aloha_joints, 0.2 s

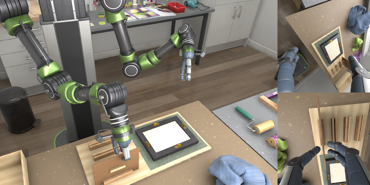R joints -30 37 79 -15 -81 -158, 645 73 139, -5 -1 -100, -99 -9 5, 18, tips 0 -18 145, 12 17 147, -12 17 147. L joints 70 6 124 79 -106 128, 365 490 204, 48 -22 -85, 77 -36 53, 126, tips 0 75 145, 12 -74 147, -12 -74 147. Torso joints 550. Base. Camera 1157 -65 809, -75 29 -60, 35 94 1
[1.230, 0.111, 2.170, 1.384, -1.843, 2.237, 1.00, 0.000, 0.075, 0.145, 0.012, -0.074, 0.147, -0.012, -0.074, 0.147, -0.518, 0.640, 1.377, -0.257, -1.418, -2.752, 0.14, 0.000, -0.018, 0.145, 0.012, 0.017, 0.147, -0.012, 0.017, 0.147, 0.550, 0.000, 0.000, 0.000]

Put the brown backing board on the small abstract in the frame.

[1.230, 0.111, 2.170, 1.384, -1.843, 2.237, 1.00, 0.000, 0.075, 0.145, 0.012, -0.074, 0.147, -0.012, -0.074, 0.147, -0.518, 0.637, 1.373, -0.258, -1.409, -2.750, 0.07, 0.000, -0.013, 0.145, 0.012, 0.012, 0.147, -0.012, 0.012, 0.147, 0.550, 0.000, 0.000, 0.000]
